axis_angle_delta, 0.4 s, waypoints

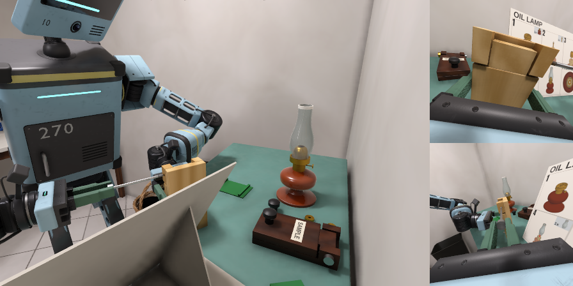R 491 -52 1021, 23 97 0, 97 -23 0, 18. L 544 117 956, 97 -23 -12, -23 -97 1, 100. Base. Camera 983 -201 1283, -68 65 -33, 70 72 -1

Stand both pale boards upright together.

right position: 0.3 0.6 0.3; rotation: -0.91 0.03 0.42 1.2; gripper: 0.0
left position: 0.0 0.0 0.0; rotation: -0.40 0.81 0.43 0.1; gripper: 9.0
base: 0.0 0.0 0.0
